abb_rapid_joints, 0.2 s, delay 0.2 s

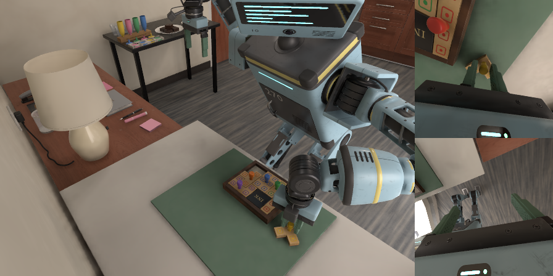R joints 31 131 36 122 142 -92 46, 325 -285 337, 0 0 -100, 0 -100 0, 110. L joints 138 72 -115 120 -90 80 67, 430 362 43, 0 0 -100, -35 94 0, 27. Torso joints 350. Base. Camera 833 611 714, -40 -67 -63, -84 54 -5
T_ROB_R: MoveAbsJ [30.7,130.7,35.8,121.6,141.7,-91.8,46.2], vmax, fine, tool0;
T_ROB_R: g_MoveTo 110.0;
T_ROB_L: MoveAbsJ [137.7,72.2,-114.9,119.7,-90.0,79.6,66.5], vmax, fine, tool0;
T_ROB_L: g_MoveTo 26.6;
Set_torso [350.1];
Set_base [0.0,0.0,0.0];

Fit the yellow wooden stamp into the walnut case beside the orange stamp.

T_ROB_L: MoveAbsJ [138.0,72.3,-114.5,119.9,-89.7,80.1,66.7], vmax, fine, tool0;
T_ROB_L: g_MoveTo 0.4;
Set_base [0.0,0.1,0.0];
